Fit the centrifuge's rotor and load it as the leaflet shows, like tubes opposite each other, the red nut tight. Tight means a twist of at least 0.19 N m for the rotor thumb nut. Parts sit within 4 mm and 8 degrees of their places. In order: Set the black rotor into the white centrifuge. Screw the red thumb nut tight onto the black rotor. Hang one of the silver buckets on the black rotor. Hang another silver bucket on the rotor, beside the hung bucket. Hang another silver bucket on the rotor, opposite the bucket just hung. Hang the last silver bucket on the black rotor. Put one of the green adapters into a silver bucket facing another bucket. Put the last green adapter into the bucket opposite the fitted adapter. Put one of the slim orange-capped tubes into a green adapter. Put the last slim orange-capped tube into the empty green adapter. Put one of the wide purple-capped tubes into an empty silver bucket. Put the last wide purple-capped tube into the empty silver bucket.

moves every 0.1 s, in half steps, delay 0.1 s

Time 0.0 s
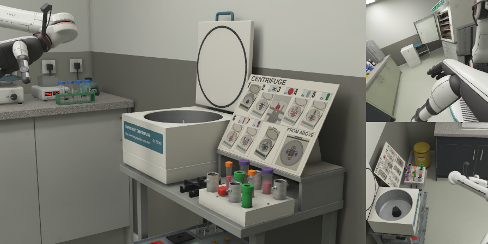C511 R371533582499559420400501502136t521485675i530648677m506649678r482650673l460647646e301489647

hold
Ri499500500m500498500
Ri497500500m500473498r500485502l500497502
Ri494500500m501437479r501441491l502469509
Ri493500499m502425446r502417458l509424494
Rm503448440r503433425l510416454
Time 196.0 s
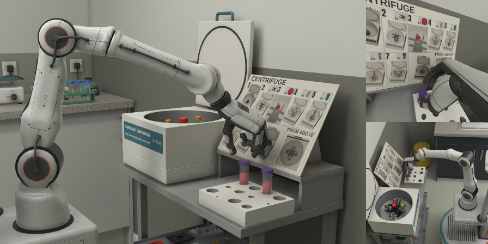C511 R548593617500594535600501496044t521534676i533599678m509600678r486557594l470556584e414505581

hold
hold
hold
hold
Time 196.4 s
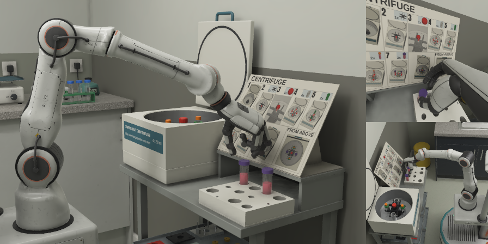C511 R548594617501594535600501496044t521534676i533599678m509600678r486557594l470556584e414505581

hold
R498498502
hold
hold
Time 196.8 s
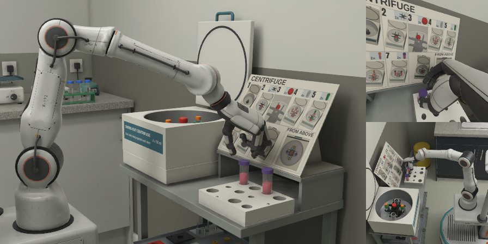C511 R548593617501594535600501496044t521534676i533599678m509600678r486557594l470556584e414505581

hold
hold
hold
hold
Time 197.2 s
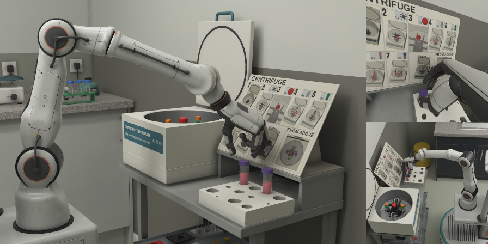C511 R547593617501594534600501496044t521534676i533599678m509600678r486557594l470556584e414505581

hold
hold
hold
hold
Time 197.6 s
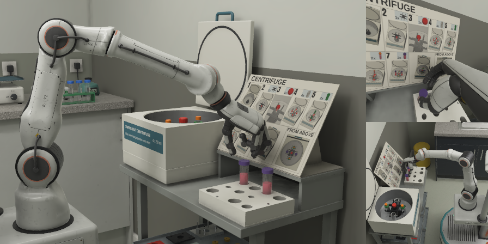C511 R547593617501594535600501496044t521534676i533599678m509600678r486557594l470556584e414505581

R500508500
R502518500500502500500
R502528500
R500532500t500503500i500497500m500497500
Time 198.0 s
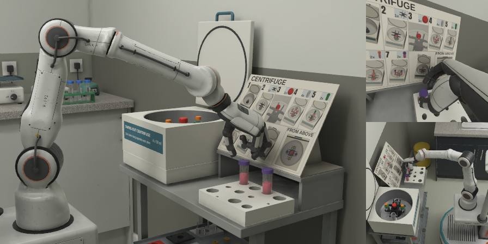C511 R548596618501594535600501495044t521534676i533599678m509600678r486557594l470556584e416505581

R498530498t500505500i500495500m500495500
R498522498t500505500i500495500
R500510500t500504500i500495500m500495500
Rt500504500i500495500m500495500
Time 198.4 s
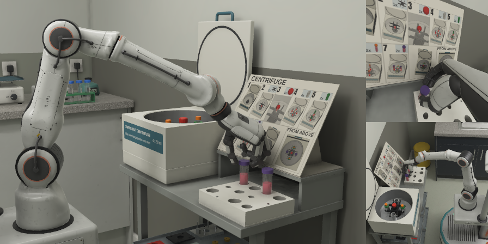C511 R548602617501594535600501495035t521538676i533595678m509595678r486557594l470556584e417505581

R498498500i500495500m500495500
Rt500499500i500495500m500495500
Rt500502500i500499500m500499500
Rt501508498i500498499m500499499r500500498l500500498
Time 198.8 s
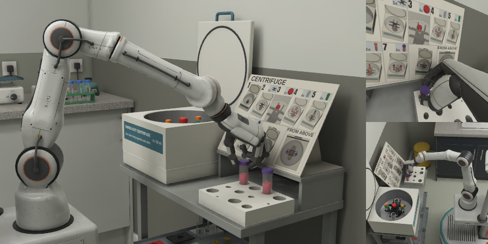C511 R548602618501594534600501495029t521539677i534590678m509590678r486557594l470556584e417505581

Rt501514496i499497498m500497498r500500496l501500496
Rt501513497i499495498m500495498r500500496l501501496
Ri499493498r500500496l501501496
Rm500494498r500500496l501501496
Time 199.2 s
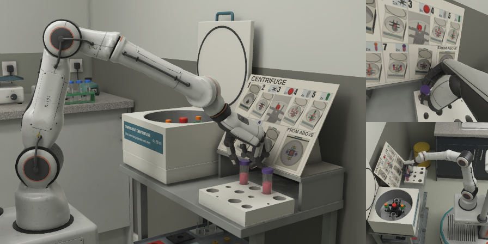C511 R548602618501594534600501495027t521542676i534590678m509591678r486557590l470556580e417505581

Rr500500496
R498486500r500501496l500501497
R498470500t501512497r499501496l500501497
R498446498
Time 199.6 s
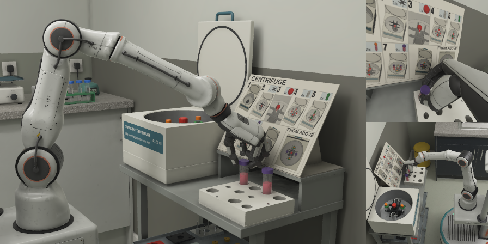C511 R548601618501594535600501495027t521542676i534590678m509590678r486558585l470558576e416505581

R498428500r499501497l500501497
R493410511
R485402527r500502498l500501498
R473410546500496500500
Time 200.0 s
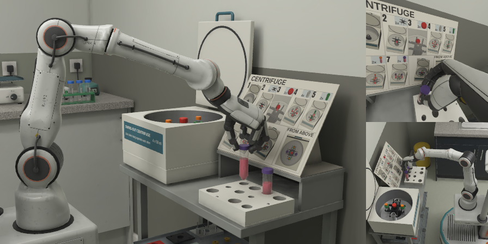C511 R547585619501594535600501495027t521542676i534590678m509590678r486558581l469559573e411504581

R464420563500494500500
R457432572500492500500r500502499
R456434576500492502500
R456436576500492502500
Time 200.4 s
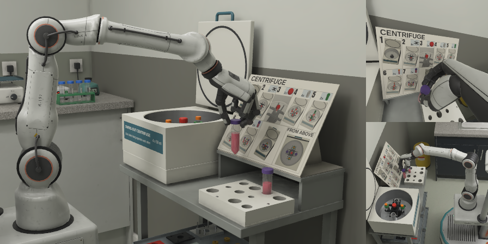C511 R541570631501594534600500498027t521542676i534590678m509590678r486560580l469559572e405503581

R456438578502492500500
R454442578502492500500
R452446582
R451454584502494502500
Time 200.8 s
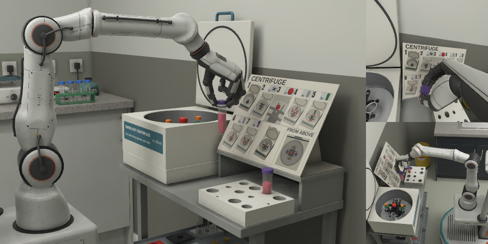C511 R531556648499594534600500503027t521542676i534590678m509590678r486561580l469559572e402503581

R449460585502492502500
R449468587500490500500
R447474589500490500500
R447482591502492500500
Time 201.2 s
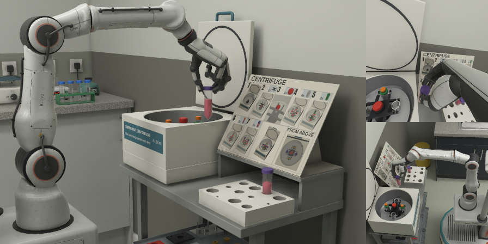C511 R521548667497594533600500508027t521542676i534590678m509590678r486561580l469559572e403503582

R447490589502492500500
R445498591502490502500
R447504589502492502500
R447504591502492500500
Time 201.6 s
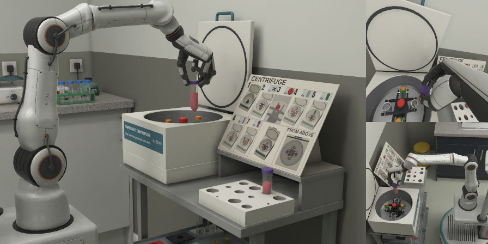C511 R509546688495594533599501514027t521542676i534590678m509590678r486561580l469559572e405504586

R445508591502492500500
R445510589504490500500
R449514583504490500500
R461530564
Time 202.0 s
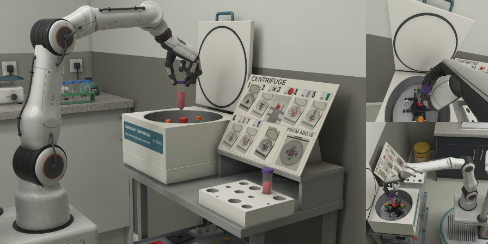C511 R497548708493594533598500520027t521542676i534590678m509590678r486561580l469559572e408505593

R474546544
R486548521502498502500
R496534504
R500520496
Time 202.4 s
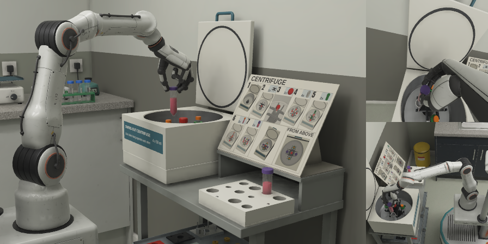C511 R491558720491594533597501523027t521542676i534590678m509590678r486561580l469559572e409506598

R501510494
Rt502512497i499494499
hold
R500498498
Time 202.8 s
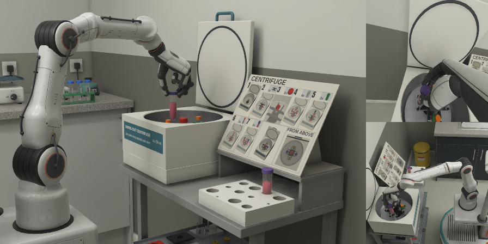C511 R491560719491594533597501523027t522542676i534590678m509590678r486561580l469559572e409506597

hold
hold
R498498496
hold
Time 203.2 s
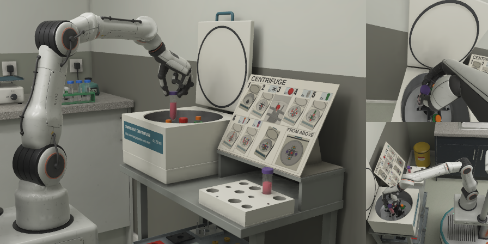C511 R491560719491594533597501523027t522542676i534590678m509590678r486561580l469559572e409506597

hold
hold
hold
hold
